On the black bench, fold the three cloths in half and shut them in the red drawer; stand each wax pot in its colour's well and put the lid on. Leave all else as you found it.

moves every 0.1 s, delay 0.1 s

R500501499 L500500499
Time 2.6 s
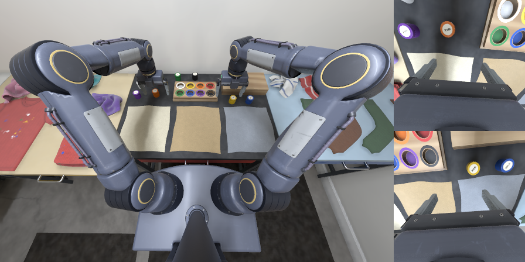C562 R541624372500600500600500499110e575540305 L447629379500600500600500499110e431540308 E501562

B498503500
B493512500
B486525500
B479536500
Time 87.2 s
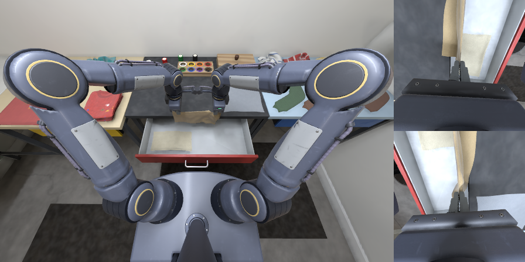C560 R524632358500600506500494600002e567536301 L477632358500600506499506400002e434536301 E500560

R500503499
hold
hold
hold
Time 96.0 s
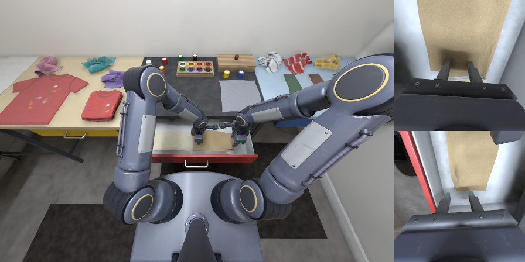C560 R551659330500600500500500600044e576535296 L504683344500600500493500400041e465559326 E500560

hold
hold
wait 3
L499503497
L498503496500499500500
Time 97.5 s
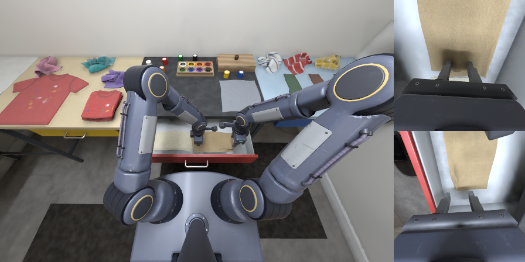C560 R551659331500600500500500600044e576535296 L503683341500600501498501400038e467557324 E500560

hold
L498499498
L498495499
L500492500
L500492501500500500493
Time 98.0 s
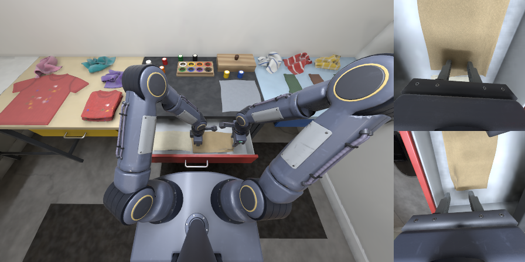C560 R551659330500600500500500600044e576535296 L502682340500600500499500400038e466556324 E500560

L499495505503500500500
L498499509507500500486
L498501512510500500500
L498501515512499500484
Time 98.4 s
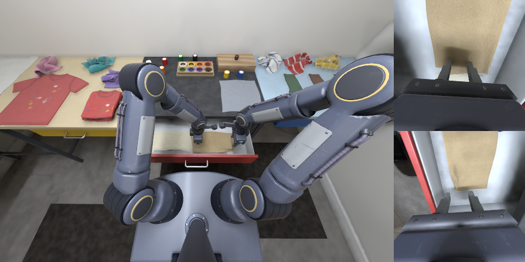C560 R551659330500600500500500600044e576535296 L502679343500600505499505400031e467554322 E500560

L498500517513499500500
L498500518514500500494
L497500517514500500500
L498500516513500500491
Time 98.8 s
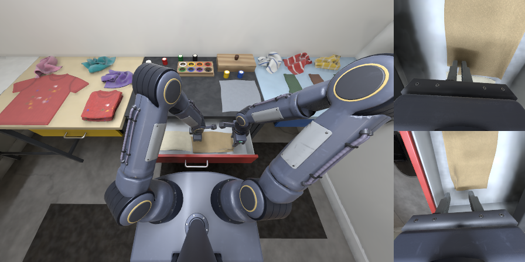C560 R551659330500600500500500600044e576535296 L501679351500596527499527404009e485551311 E500560

L498500513511500500500
L498500511508500500500
L499501507505500500500
L499504503
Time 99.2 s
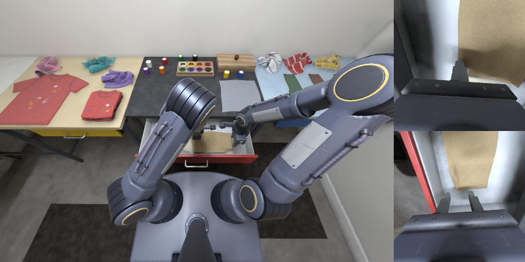C560 R551659331500600500500500600044e576535296 L500679357500592540499540408000e500555302 E500560

L499507501
L499508501
L499508500
L499506500
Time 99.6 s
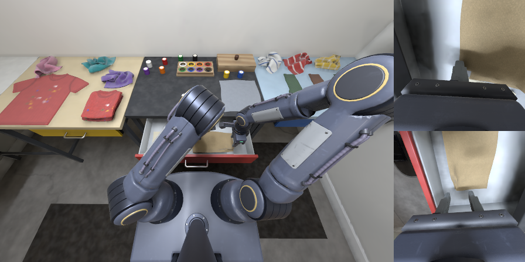C560 R551659331500600500500500600044e576535296 L500681358500591541499541409000e503557301 E500560

hold
hold
L499503498
L498503496500499500500
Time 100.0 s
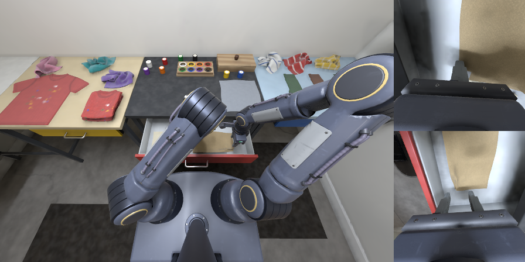C560 R551659331500600500500500600044e576535296 L500682358500591541499541409000e504558302 E500560

L497503495
L495503494500498500500
L494503494
L495503493499498500500
